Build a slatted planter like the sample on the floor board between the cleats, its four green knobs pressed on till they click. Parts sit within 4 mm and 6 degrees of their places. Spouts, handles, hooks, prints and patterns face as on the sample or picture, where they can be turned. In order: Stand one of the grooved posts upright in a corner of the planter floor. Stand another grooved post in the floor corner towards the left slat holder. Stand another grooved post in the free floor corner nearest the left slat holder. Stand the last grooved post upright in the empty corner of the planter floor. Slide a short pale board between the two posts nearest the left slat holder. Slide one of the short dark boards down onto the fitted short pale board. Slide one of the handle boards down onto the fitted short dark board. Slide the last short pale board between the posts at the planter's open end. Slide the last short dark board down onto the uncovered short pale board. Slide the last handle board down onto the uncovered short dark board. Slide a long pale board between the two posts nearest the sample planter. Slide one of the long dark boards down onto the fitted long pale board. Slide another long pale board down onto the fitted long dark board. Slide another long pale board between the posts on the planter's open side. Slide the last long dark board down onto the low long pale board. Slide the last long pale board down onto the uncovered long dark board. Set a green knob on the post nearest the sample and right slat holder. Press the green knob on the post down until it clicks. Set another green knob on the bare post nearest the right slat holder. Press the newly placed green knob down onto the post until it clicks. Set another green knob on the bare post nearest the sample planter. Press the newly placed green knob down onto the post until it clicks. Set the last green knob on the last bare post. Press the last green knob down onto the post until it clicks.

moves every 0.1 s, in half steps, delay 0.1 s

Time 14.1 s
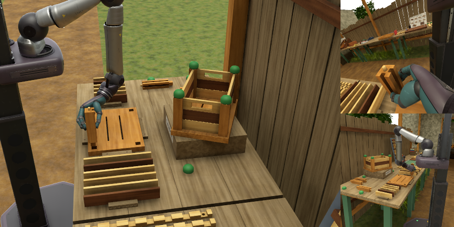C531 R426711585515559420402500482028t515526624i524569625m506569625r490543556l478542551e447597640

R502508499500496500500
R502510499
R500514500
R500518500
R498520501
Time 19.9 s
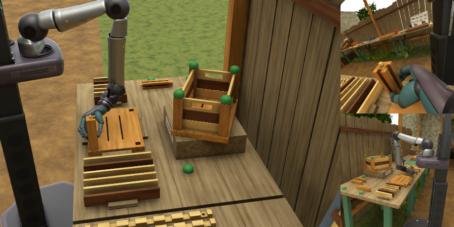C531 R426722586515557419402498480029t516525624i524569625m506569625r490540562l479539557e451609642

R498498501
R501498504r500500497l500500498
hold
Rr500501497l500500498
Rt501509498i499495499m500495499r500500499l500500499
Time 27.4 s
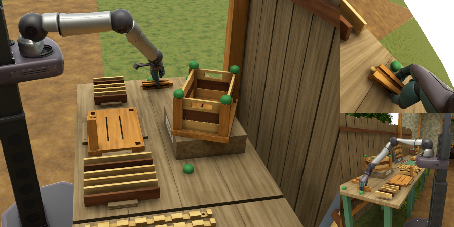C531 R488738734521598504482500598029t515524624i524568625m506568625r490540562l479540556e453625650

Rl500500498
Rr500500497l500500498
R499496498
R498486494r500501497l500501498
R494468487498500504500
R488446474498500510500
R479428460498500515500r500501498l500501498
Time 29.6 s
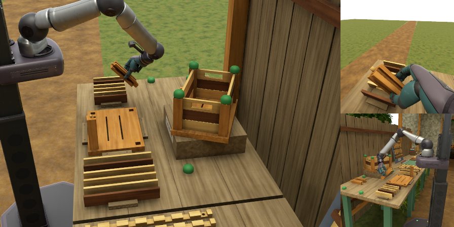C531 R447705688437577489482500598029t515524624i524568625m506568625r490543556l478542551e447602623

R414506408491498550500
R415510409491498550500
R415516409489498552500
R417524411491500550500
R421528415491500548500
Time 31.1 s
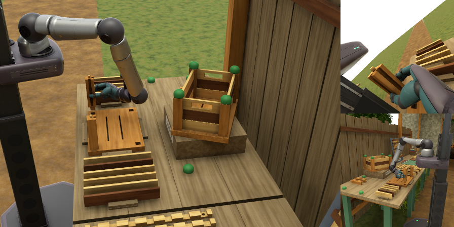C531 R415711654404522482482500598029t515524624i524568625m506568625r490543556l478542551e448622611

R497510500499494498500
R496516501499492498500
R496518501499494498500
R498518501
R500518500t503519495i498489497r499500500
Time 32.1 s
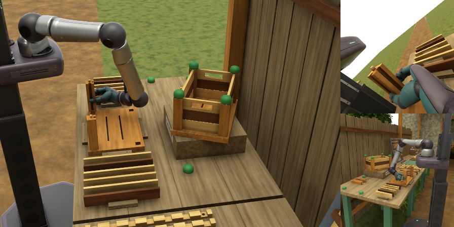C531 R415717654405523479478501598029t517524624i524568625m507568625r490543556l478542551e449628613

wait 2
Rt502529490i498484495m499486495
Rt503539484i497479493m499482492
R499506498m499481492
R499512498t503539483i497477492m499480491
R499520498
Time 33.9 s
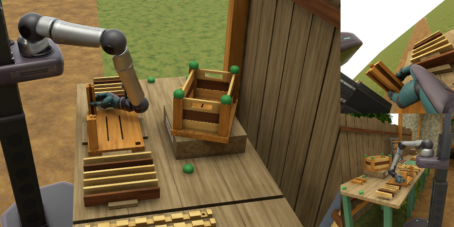C531 R415724654405522479478500598027t523526623i524568626m507568625r490543556l478542551e449635614

R493510495
hold
Rt498529490i498482495m498484494
R493508495t499510498i499494499m499494499
R495504497499500498500t500499500i500501500m500501500
R495500497t499497500i499503500m501503500
R496494498500500500500t499496500i500505500m501505500
Rt495491500i500510499m500510499r500498504l501498502
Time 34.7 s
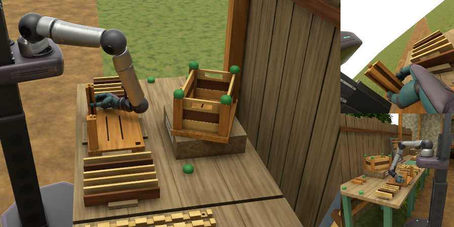C531 R415724654405523479478501598034t524522623i523572626m508571626r490543556l478542551e449634614

R498494501t492490501i500508500m499508500r500499504l501497503
Rt492494501i500504500m499505500r500498507l501498505
Rm499501500r500500504
Rt498501500r500500504l500500503
Rr500500502
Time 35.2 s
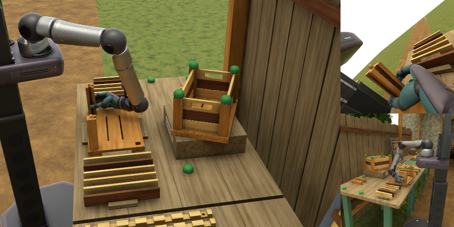C531 R415724654405523479478500598049t515514624i524578626m506579625r490541563l478539557e449634614

Rr500500502l500500502
Rr500500502
R503498500l501500502
R510492502r500499501
R528484508r500499501
R549474513500500497500
R567470519501500492500
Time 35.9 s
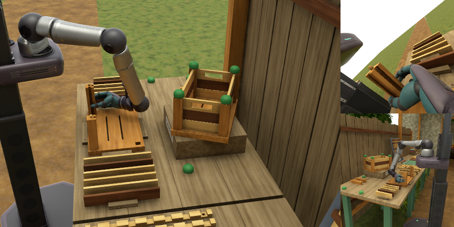C531 R417722655405523479478501598049t515515624i524578626m506579625r490540566l479539559e450633615

R579468524504500483500
R585476527505500475500
R587484530508500467500
R587492533510500460500
R587496533510500454500
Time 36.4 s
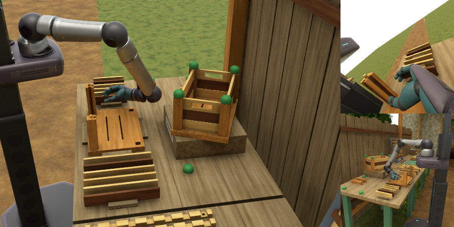C531 R434718660409537480478501598049t515515624i524578626m506579625r490540566l479539559e451626618

R588498534510502451500
R586500534509502450500
R587500536511502448500
R586502534511500448500
R586502534512500450500
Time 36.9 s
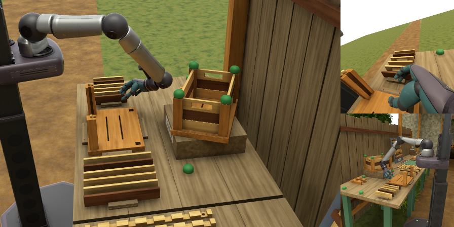C531 R453719667427567484480501598049t515515624i524578626m506579625r490540566l479539559e450619620

R586502534510500451500
R586502534510500451500
R584502535509500450500
R583502534511500448500
R583504534511502448500
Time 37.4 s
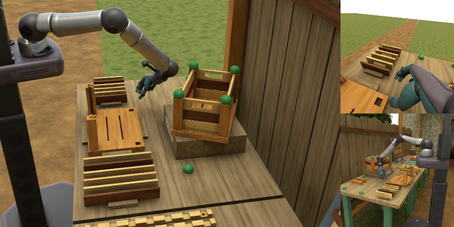C531 R472721674455589489480502598049t515515624i524578626m506579625r490540566l479539559e450614621

R583506534512502450500
R584506533512502450500
R584504533511500448500
R583506534509500450500
R583506534509500450500
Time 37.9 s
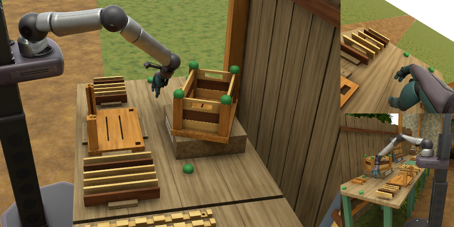C531 R491722682489599497481501598049t515515624i524578626m506579625r490540566l479539559e450614621

R584508535510502451500
R584508535512502450500
R583508534511500448500
R583508534511500448500
R583508534511500448500
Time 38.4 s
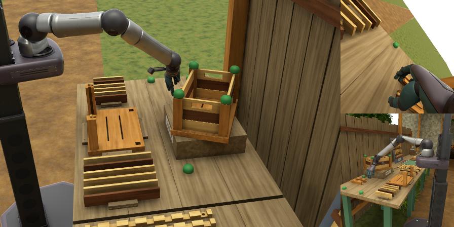C531 R510724689523597504481501598049t515515624i524578626m506579625r490540566l479539559e450619620

R580508531510502451500
R573510529509500455500
R559508522508500464500
R543506516506500473500
R525502507504502483500
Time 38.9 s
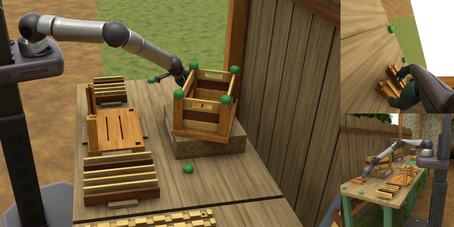C531 R527726695552585509482500598049t515515624i524578626m506579625r490540566l479539559e451631618

R511500504
hold
hold
hold
hold
hold
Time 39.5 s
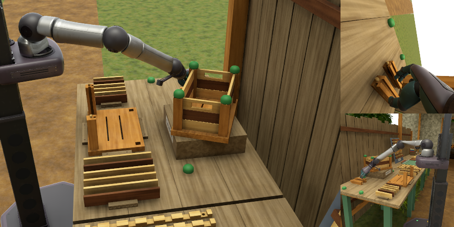C531 R529726696556582510482500598049t515515624i524578626m506579625r490540566l479539559e450633618

hold
R497496503
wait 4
R504508499
R509520498
R516536497502498499500
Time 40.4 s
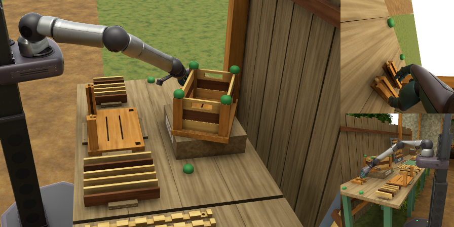C531 R530726696556582510482500598049t515515624i524578626m506579625r490540566l479539559e451634619

R519546497
R519548497
R514544501t500505500i500494500m500495500
R510534502499500498500
R506524500t500505500i500494500
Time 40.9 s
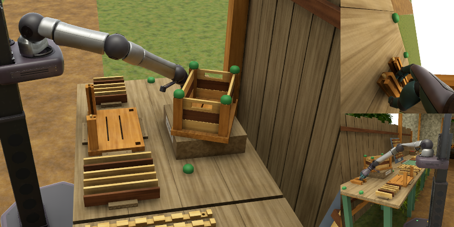C531 R533735696556582511482499598044t515517624i524576626m506576625r490540566l479539559e450644623

R503512500t500504500i500494500m500495500
Rt500504500i500494500m500495500
Rt500504500i500494500
Rt500499500i500499500m500495500
Rm500495500
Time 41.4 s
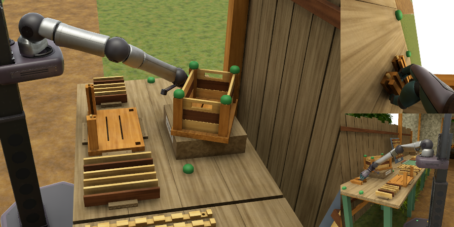C531 R534738696557582511482500598033t515521625i524568626m506570625r490540566l479539559e450646624

Rt500501500i500497499m500501500
Rt501511498i499493498m500498499r500500499l500500499
Rt501519496i499490498m500495498r500500497l500500498
Rt502523494i499489497m500491496l501500497
Ri499488497r500500497
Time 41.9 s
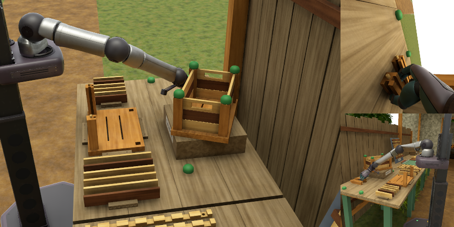C531 R534738696557582510482500598030t514523624i524567626m507568625r490540564l479539558e450646624

Rm499491497r500500497l501501497
hold
R497494500i498487496r500500497l500500498
R493486498t504519496r500501497l500500498
R486472493503502503500
R474458486502506506500r500501497l500501498
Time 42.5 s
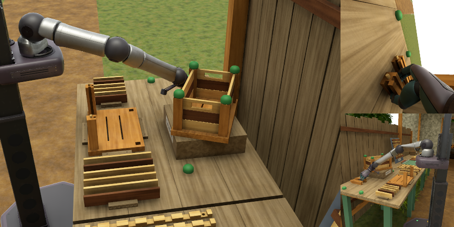C531 R534737696557582511482500598029t514524624i524567625m506567625r490540559l479540554e450644623

R460446482506510510500
R453440477509514513500
R451438477514516519500r500501499l500501499
R452440476517520525500
R453442477519524528500
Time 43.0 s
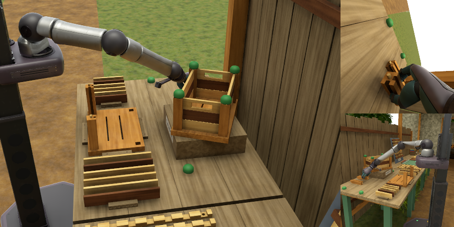C531 R526726693550586511490493599029t515523624i524567625m506567625r490542557l478541552e449632612

R456442477521528530500t502520495r500501499l500501499
R456442477522530531500e484444463
R459442477522530531500e483448465
R459444477521528533500
R456446477522528534500
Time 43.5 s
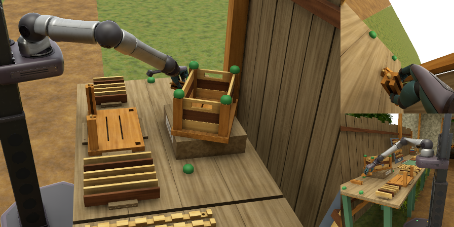C531 R517715688534593516513478597028t515523624i524567625m506567625r490543556l478542551e445621603

R455450476523528533500
R452458476523530533500
R451464474522530531500
R447472472522530531500
R444478469522528531500
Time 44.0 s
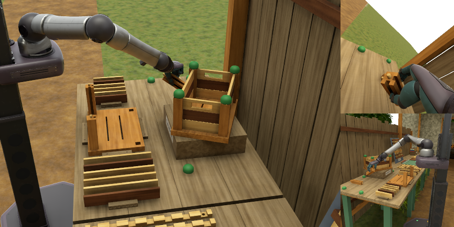C531 R507706683516595526538470587028t515523624i524567625m506567625r490543556l478542551e438614594

R441486469523528533500
R438492469523528533500
R437496467522530534500
R434498467521530533500
R434500467521528533500
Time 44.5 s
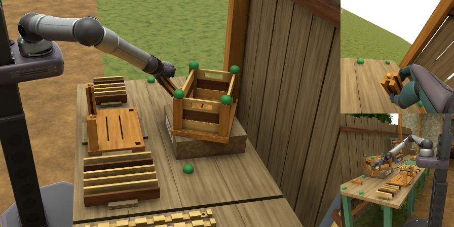C531 R494704677501592539562468572028t515523624i524567625m506567625r490543556l478542551e429615582

R434500467522528531500
R434500467523528533500
R434500467522528531500
R433502466522530531500
R433502466521530533500
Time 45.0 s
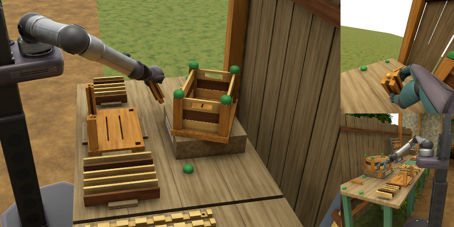C531 R481704671491584554581475552028t515523624i524567625m506567625r490543556l478542551e417619571

R433502466522530534500
R433500466523528533500
R434502467523528533500
R435502469521526530500
R442502473518524527500
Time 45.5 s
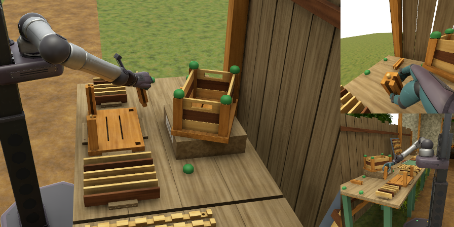C531 R467704665486571569595489531028t515523624i524567625m506567625r490543556l478542551e403623561

R452500478514520522500
R466500485512514516500
R478500490506508510500
hold
hold
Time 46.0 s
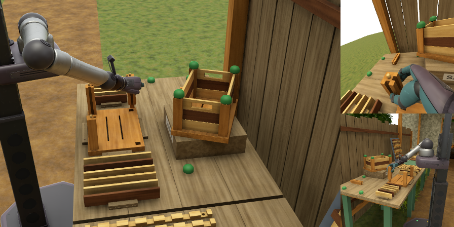C531 R459705661486562577598499519028t515523624i524567625m506567625r490543556l478542551e394625558

hold
R498498501500500500500
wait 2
R498500501
R498502501
R501504502500498500500
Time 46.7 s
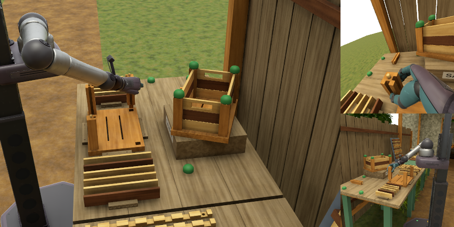C531 R459705661486562577598500518028t515523624i524567625m506567625r490543556l478542551e394625558

R503508503
R503512503500498503500
R500516503
R497518500
R496520498500500500500
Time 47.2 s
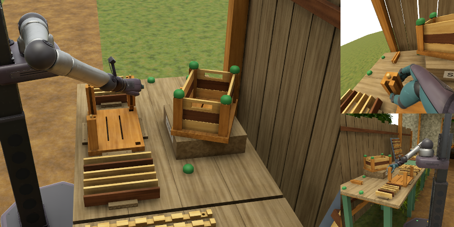C531 R460707661484562577598501519028t515523624i524567625m506567625r490543556l478542551e396626559

R496516498
R496512498
R497508500
hold
hold
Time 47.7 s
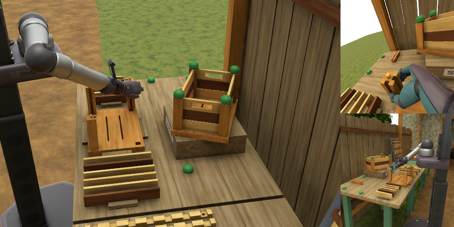C531 R459709661484562577598501520028t516523624i525567625m506567625r490543556l478542551e396628558

hold
Rt503524493i497484495m500490496
Rt504536486i496478492m500484493l501500501
R498508501t505540483i496476491m499483492
R498512501t505540483i496475490m499482492
R498520501
R498528501i496474490m499481492
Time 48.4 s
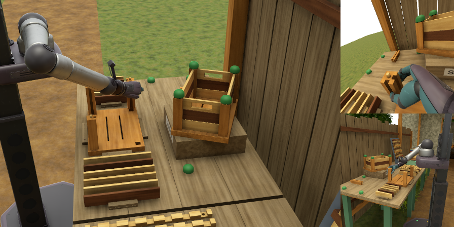C531 R459710661484562577598500520027t517525624i524567625m507567625r490543556l479542551e396629558

R498536501
R498540501
R498538501
R498532501t501539483
R498524501
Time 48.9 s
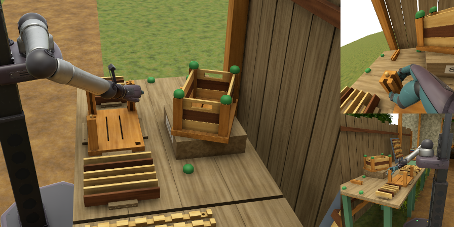C531 R459715661484561578598500520027t519525624i527567626m507567625r490543556l479542551e396634559

Ri494477492
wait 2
R500518500
R500518497
hold
Rt500530489i495482494m498485494
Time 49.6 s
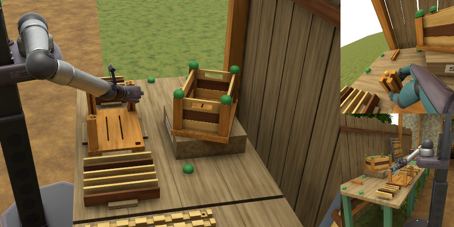C531 R459715661484561578598500520027t520526624i527567626m508567625r490543556l479542551e396634559

R500512500t499511498i498494499m499495499
R498506501498500501500t500499500i500501500m500501500e504498502
R498500501500502500500t499497500i501503500m501503500e499496498
R497492503t499495500i501505500m501504500e496496498
Rt496490500i500512499m500511500r500500503l500498502
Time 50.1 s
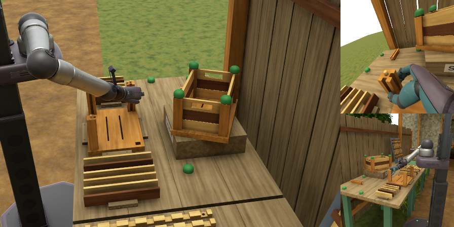C531 R459716661485561578598500519034t521522624i527571626m508570625r490543556l479542551e396634559

R498492501t495489500i498509499m499509500r500499504l500499502
Rt495495500i497505499m499505500r500498507l501498505
Rt497500500i497500500m499501500r500499504l500499503
Rr499501504
Rr500500502l500500502
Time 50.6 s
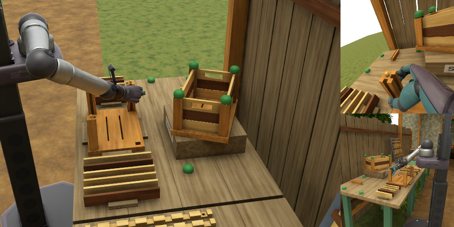C531 R459715661485561578598500519049t515514624i524579625m507578625r490541563l478540556e396633559

Rr500500502
hold
Rr500499501l500500502
R499498498r500499501
R501494492r500499501
R503488482
R510478462l501499501
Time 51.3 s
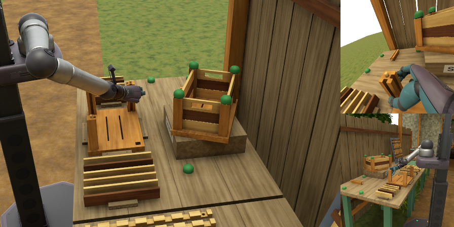C531 R460714660485561578598500519049t515515624i524579625m507579625r490540566l478540559e396632558

R516468449500498497500
R532466445496492493500
R550470457492486488500
R571478478486478481500
R587486496483472475500
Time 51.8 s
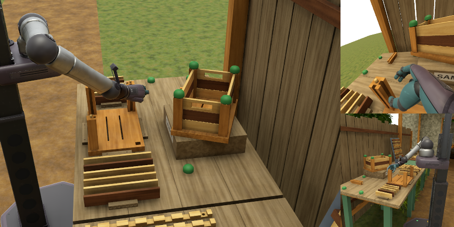C531 R467708650484565574597495525049t515515624i524579625m507579625r490540566l479539560e401618561

R596492509479470470500
R597496519478468469500
R592496529478468469500
R584496538478468469500
R576496550478468469500
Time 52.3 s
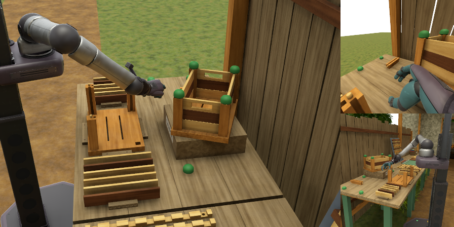C531 R486708653483578560586482548049t515515624i524579625m507579625r490540566l479539560e418615572

R568494563479468467500
R560494575479468467500
R552496584478468466500
R546496590477468467500
R545496594477468467500
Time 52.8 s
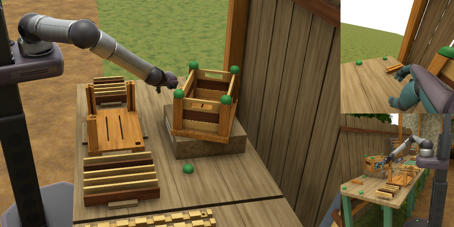C531 R500708667490589544567473569049t515515624i524579625m507579625r490540566l479539560e432615585

R543496595478466469500
R543496598478466469500
R542498596479466467500
R540498598479468467500
R542498596479468467500
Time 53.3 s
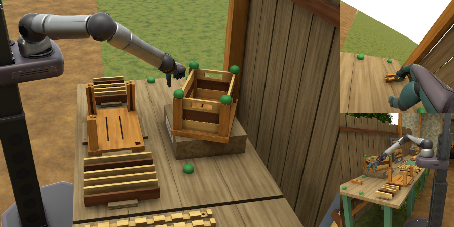C531 R509708686502596528542473587049t515515624i524579625m507579625r490540566l479539560e443614602

R542498596478468469500
R541500592477468467500
R537506587477468467500
R532516579479468467500
R527528570479466467500
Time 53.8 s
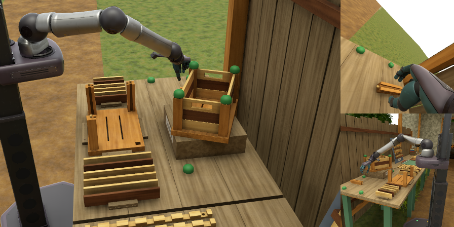C531 R519709704519597515515482597049t515515624i524579625m507579625r490540566l479539560e450615622

R520544557479466467500
R514554543479468467500
R508564527479470470500
R505564517482474473500
R499554508486480481500
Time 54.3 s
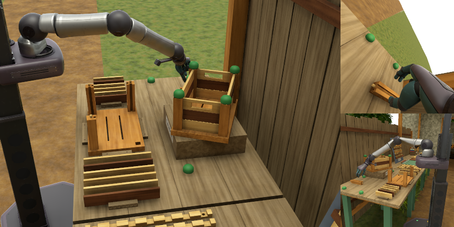C531 R523720713537593508491495599049t515515624i524579625m507579625r490540566l479539560e453624634

R497538503491486487500
R499520498
hold
hold
hold
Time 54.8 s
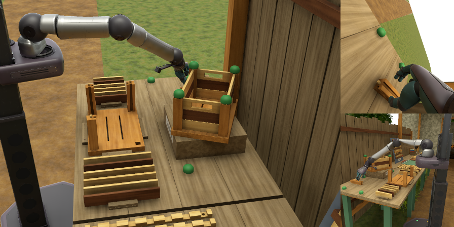C531 R523725713542591507484500599049t515515624i524579625m507579625r490540566l479539560e453627635

hold
R497498500
R497504500
R497514500
R499530498
R499544498
R502552499e498544515
R503548500
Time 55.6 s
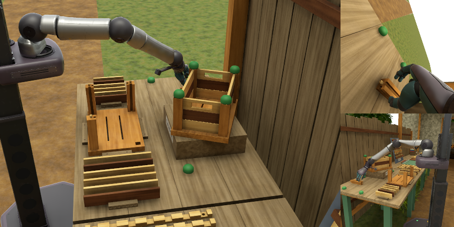C531 R523730713541591507484500599049t515515624i524579625m507579625r490540566l479539560e453633636

R506540500t500505500i500495500m500495500
R503530500
R502518499i500495500m500495500
R499510498t500504500i500495500m500495500
Ri500495500m500495500
